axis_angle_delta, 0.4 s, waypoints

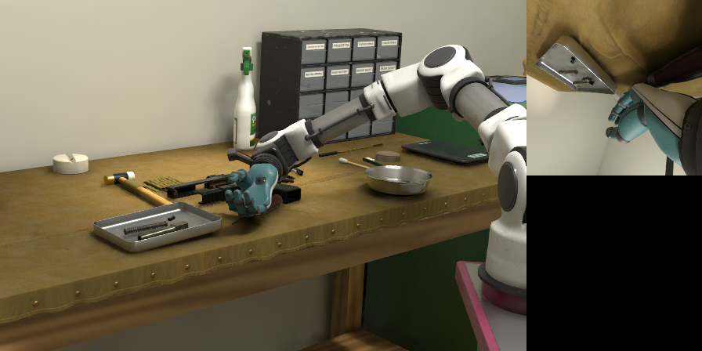R 773 -321 91, 26 87 42, -4 44 -90, 12, tips 15 33 124, 21 60 125, 4 60 125, -13 61 122. Camera 594 1193 501, 8 -97 -25, -100 -9 3

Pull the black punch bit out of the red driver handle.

position: 0.0 0.0 -1.5; gripper: 1.1; thumb: 0.0 0.0 0.0; middle: 0.0 -0.1 -0.1
